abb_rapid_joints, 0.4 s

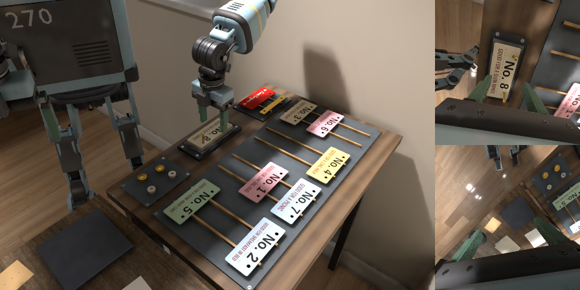R joints 98 27 -82 107 -94 97 -101, 424 -80 255, 0 0 -100, 0 100 0, 110. L joints 42 79 -67 136 53 -72 1, 243 338 65, 0 1 -100, 86 50 0, 65. Torso joints 487. Base. Camera 976 110 627, -73 24 -64, 32 95 -2
T_ROB_R: MoveAbsJ [98.0,26.6,-81.8,106.7,-94.4,96.6,-100.6], vmax, fine, tool0;
T_ROB_R: g_MoveTo 110.0;
T_ROB_L: MoveAbsJ [42.0,79.1,-67.1,135.8,53.0,-71.8,0.8], vmax, fine, tool0;
T_ROB_L: g_MoveTo 65.1;
Set_torso [486.5];
Set_base [0.0,0.0,0.0];

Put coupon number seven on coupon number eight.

T_ROB_L: MoveAbsJ [49.7,74.3,-61.3,121.3,64.8,-76.2,-13.7], vmax, fine, tool0;
T_ROB_L: g_MoveTo 76.1;
Set_base [0.0,0.1,0.0];
